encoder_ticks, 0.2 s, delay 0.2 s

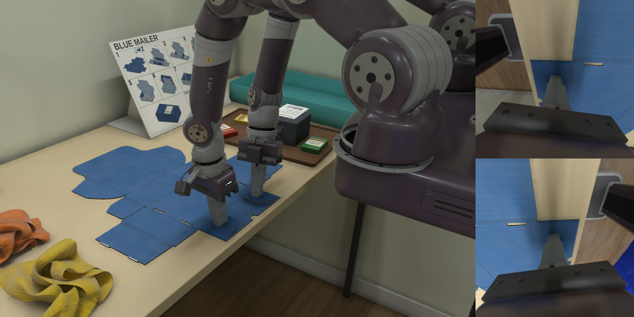R joints -11 52 35 83 41 17 -129, 404 -83 21, -8 17 -98, -98 -17 5, 0. L joints -13 54 32 83 37 17 -124, 405 67 21, -9 -16 -98, 98 -20 -6, 0. Torso joints 868. Base. Camera -97 792 586, 49 -76 -43, -83 -55 4
1928,2643,2447,2989,2510,2236,584,0,1897,2662,2415,2991,2465,2244,641,0,868,0,0,2048

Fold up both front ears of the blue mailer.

1915,2614,2332,3126,2267,2217,836,0,1885,2625,2323,3107,2224,2243,891,0,867,0,0,2048
